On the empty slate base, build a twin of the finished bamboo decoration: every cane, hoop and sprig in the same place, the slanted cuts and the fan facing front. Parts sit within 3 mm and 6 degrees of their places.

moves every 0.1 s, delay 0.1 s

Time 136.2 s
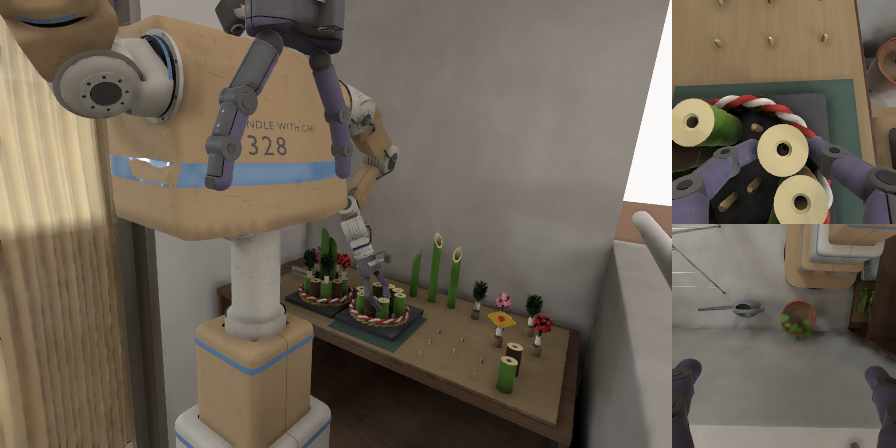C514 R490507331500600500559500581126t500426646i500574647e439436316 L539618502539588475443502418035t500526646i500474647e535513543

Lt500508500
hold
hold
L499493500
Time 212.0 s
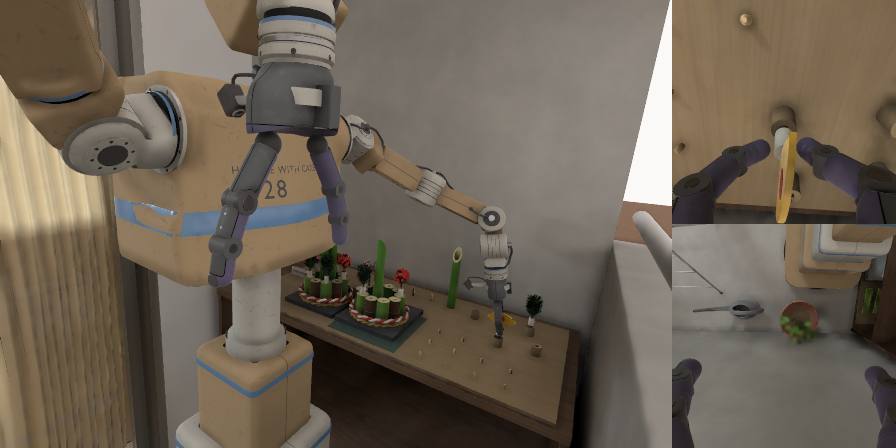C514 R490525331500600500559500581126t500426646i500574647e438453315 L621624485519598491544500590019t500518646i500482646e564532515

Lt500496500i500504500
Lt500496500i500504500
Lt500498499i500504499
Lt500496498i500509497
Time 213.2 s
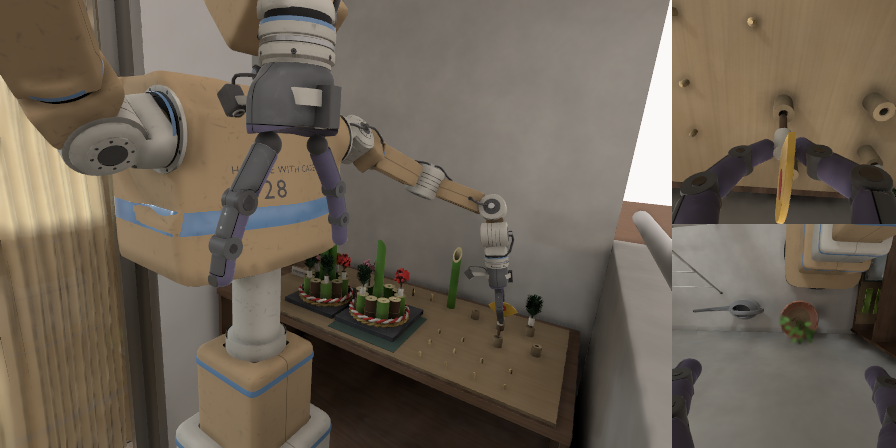C514 R490525331500600500559500581126t500426646i500574647e438453315 L620615486519598491545500589011t500514646i500486646e564528519

L470481512500514500500
L463485515499518500500
L459487516499519501500
L458487516500519501500
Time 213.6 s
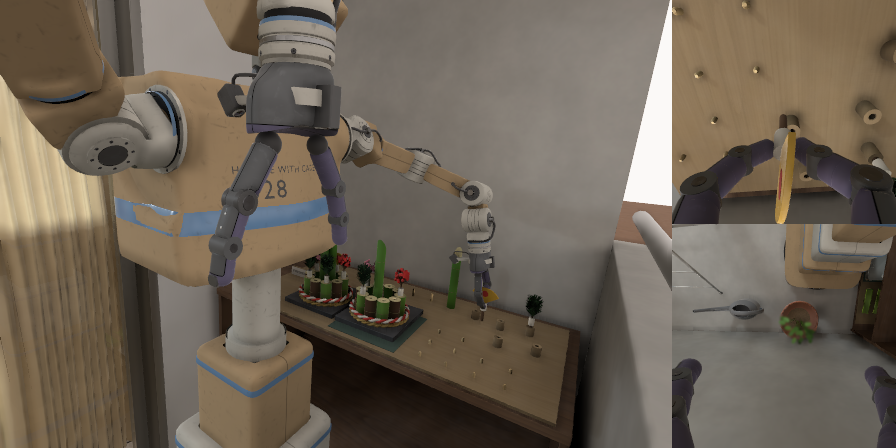C514 R490525331500600500559500581126t500426646i500574647e438453315 L605607492517598487566499575010t500514646i500486646e557513534

L462488515500520501500
L464488515499520501500
L469490514499519501500
L473491514499520500500e490475505
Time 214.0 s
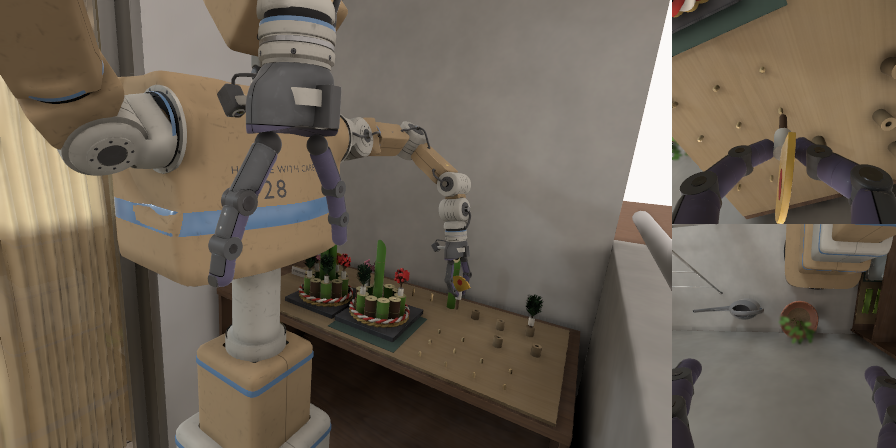C514 R490525331500600500559500581126t500426646i500574647e438453315 L590603499511598483585500553010t500514646i500486646e552496539

L477493513500520500500
L480494512500519500500
L482494513500519501500
L485495512500519500500
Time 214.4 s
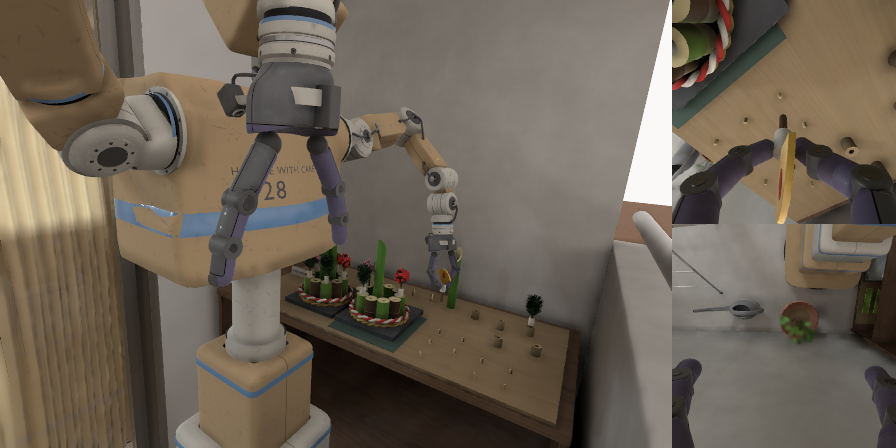C514 R490525331500600500559500581126t500426646i500574647e438453316 L582601504507598480595499530010t500514646i500486646e549490540

L487495511500519500500
L487496511500519500500
L489496511500519500500
L490496510500519500500
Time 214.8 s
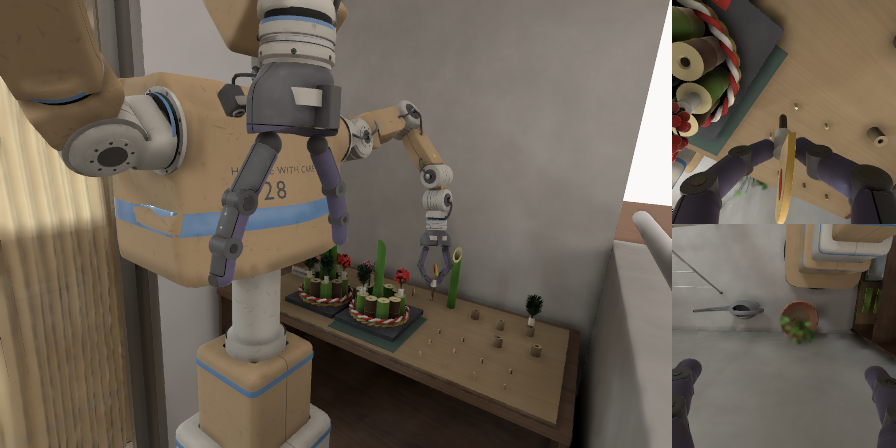C514 R490525331500600500559500581126t500426646i500574647e438453316 L577599509501598479600500501010t500514646i500486646e548485540

L491497510500519500500
L491497510500519500500
L492497510500519501500
L493497510500518500500
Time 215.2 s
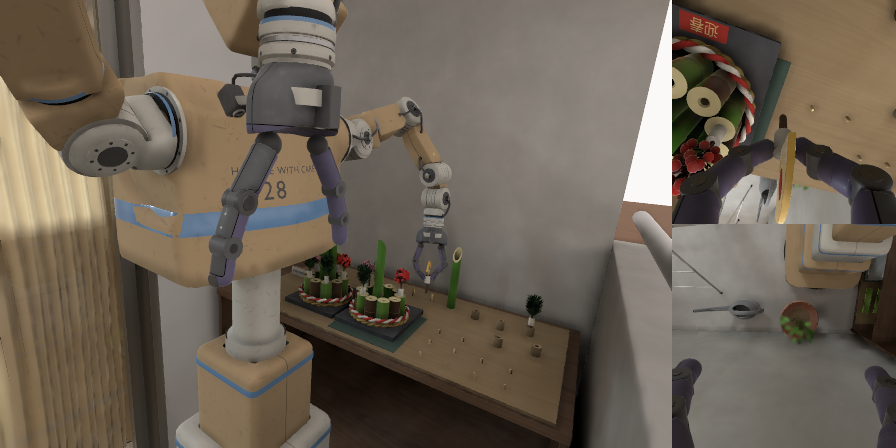C514 R490525331500600500559500581126t500426646i500574647e438454316 L574599514495598480596500473010t500514646i500486646e548483540

L494498509500519500500
L494498509500519500500
L494498509500519500500
L495498509501519500500
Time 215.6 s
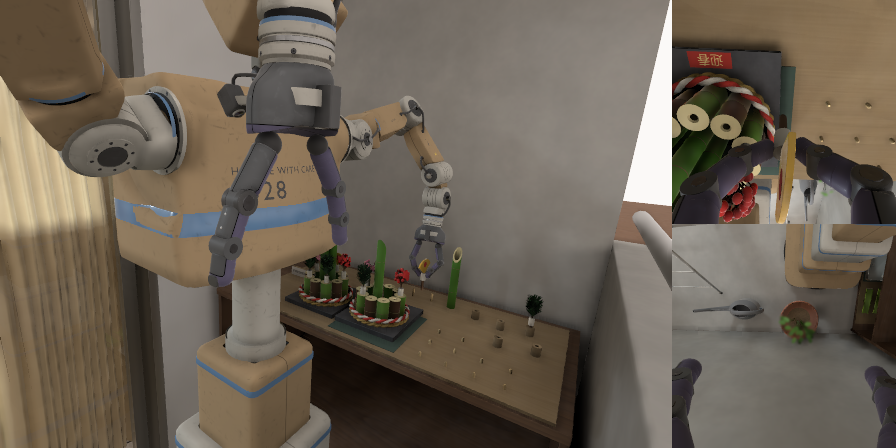C514 R490525331500600500559500581126t500426646i500574647e438454316 L572598518489598482585500447010t500514646i500486646e549482539

L496498509501519500500
L496498509500518500500
L495498509500519500500
L496498509500519499500
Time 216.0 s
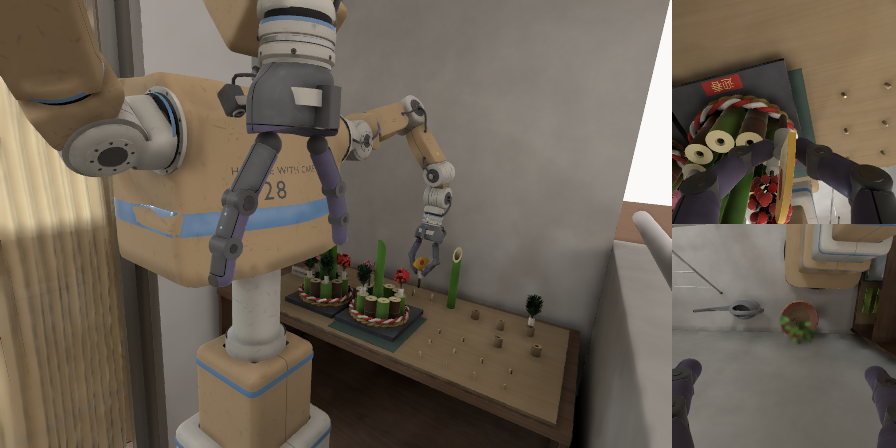C514 R490525331500600500559500581126t500426646i500574647e438454316 L570598522484598486566500425010t500514646i500486646e550482537

L496498508500519499500
L496499508500519500500
L496499509500518500500
L496498509500518500500
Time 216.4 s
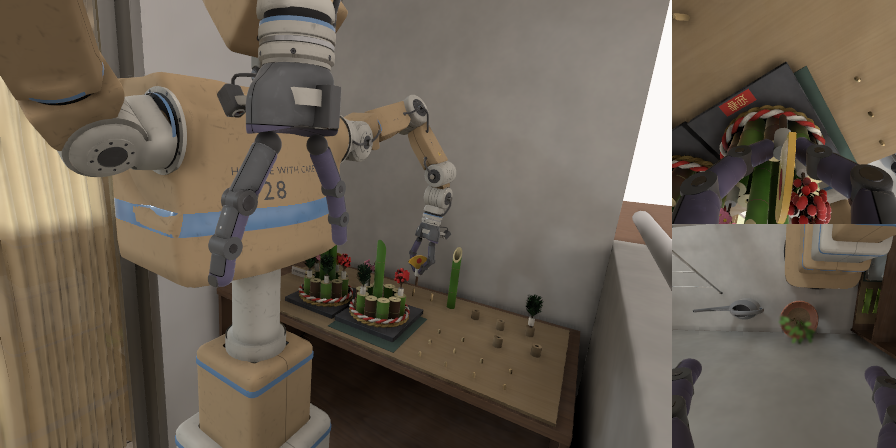C514 R490525331500600500559500581126t500426646i500574647e438454316 L569598527481598491539499408010t500514646i500486646e552481536

L496498509501519500500
L496499508501519500500
L496498508500519500500
L496498509500519500500
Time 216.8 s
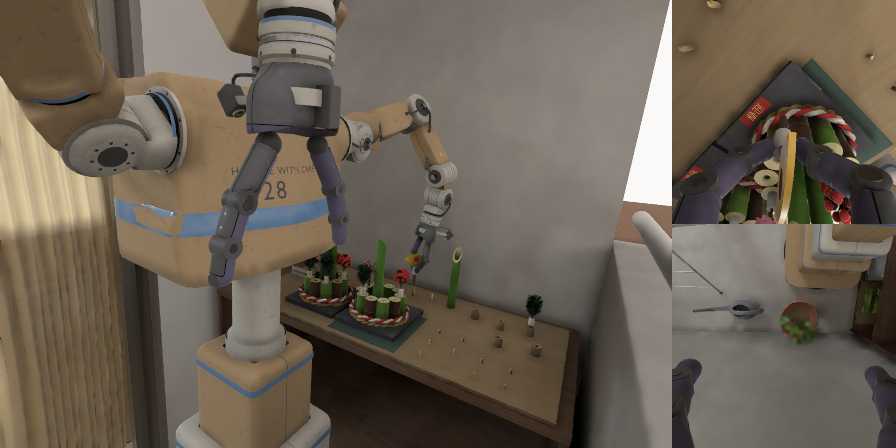C514 R490525331500600500559500581126t500426646i500574647e438454316 L568598531479598498511500401010t500514646i500486646e553481534

L496499509500519500500
L496498508500519499500
L496498508500519499500
L495498508500519500500
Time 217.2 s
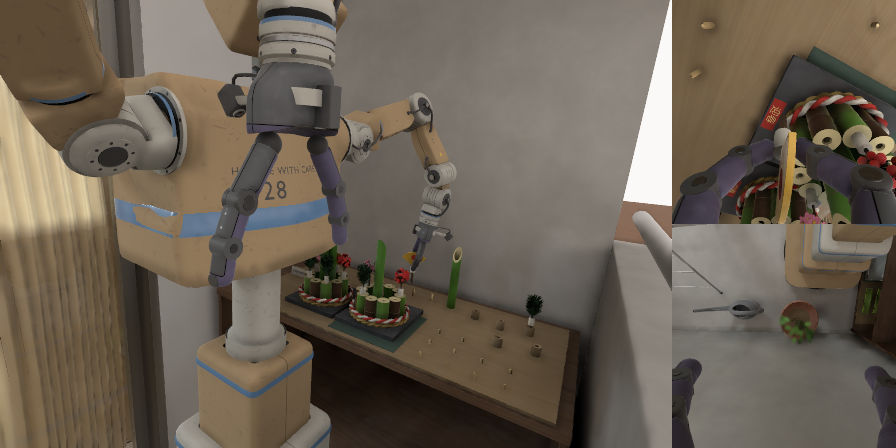C514 R490525331500600500559500581126t500426646i500574647e438454316 L567598534480598503485500401010t500514646i500486646e554480533

L490499505500519500500
L483498501500518500500
L470498491501512500500
L461498481500506500500
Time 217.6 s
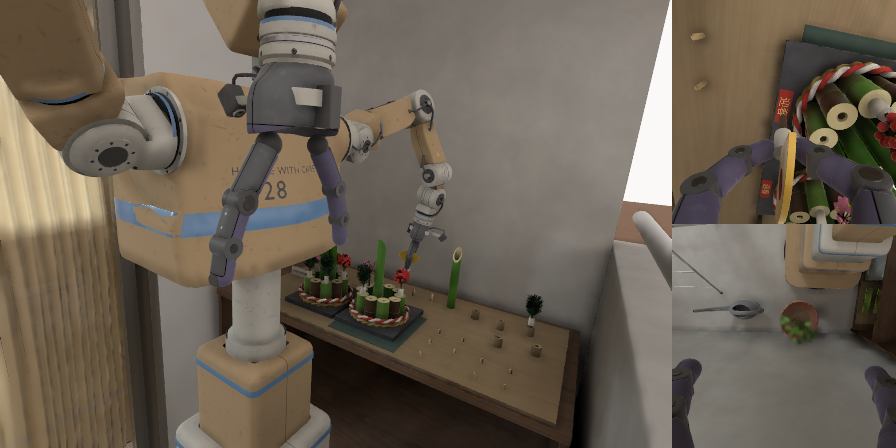C514 R491525331500600500559500581126t500426646i500574647e438454316 L562598536481598508459500409010t500514646i500486646e554477532

L465498480
L473498485
L485499492500500500500
hold
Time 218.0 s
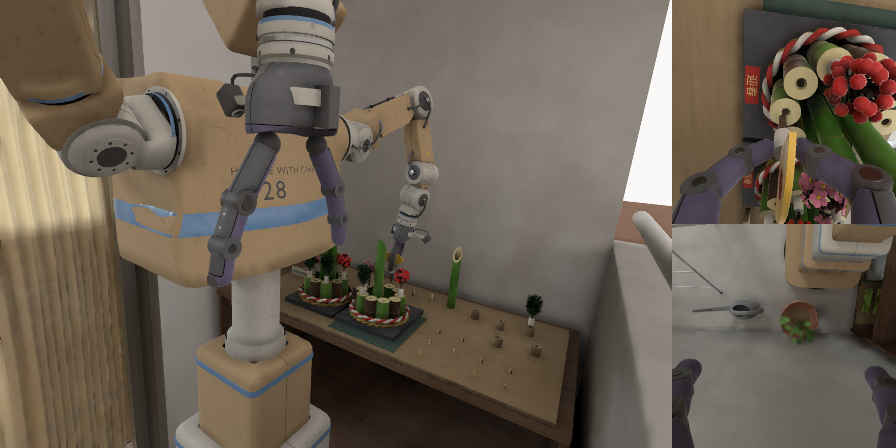C514 R490525331500600500559500581126t500426646i500574647e438453316 L549598529482598509457500410011t500514646i500486646e553475532

hold
hold
L499505500
L499513500499499500500
